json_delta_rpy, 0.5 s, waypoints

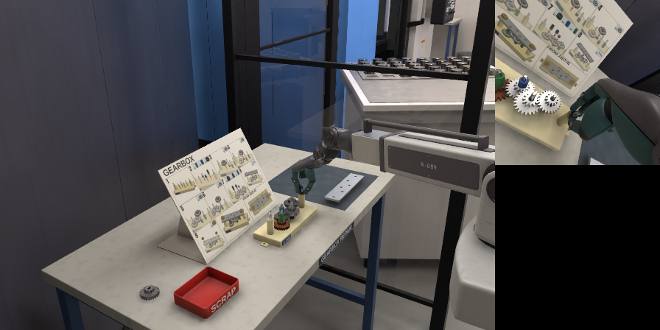R 684 -238 90, 2 0 -100, 100 -5 2, 10, tips 15 35 122, 24 61 122, 6 59 122, -8 30 69, -17 30 61. Base. Camera 22 999 778, 53 -75 -39, -82 -57 -3

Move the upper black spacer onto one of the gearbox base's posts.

{"arm": {"position": {"x": 0.3, "y": -0.3, "z": 1.1}, "grip": 0.18, "thumb": {"thumb_x": -0.2, "thumb_y": -4.2, "thumb_z": 0.1}, "index": {"index_x": 0.1, "index_y": 4.0, "index_z": 0.0}, "middle": {"middle_x": 0.0, "middle_y": 3.9, "middle_z": -0.1}, "ring": {"ring_x": 0.1, "ring_y": -0.2, "ring_z": -0.8}, "little": {"little_x": 0.7, "little_y": 0.1, "little_z": 0.6}}}
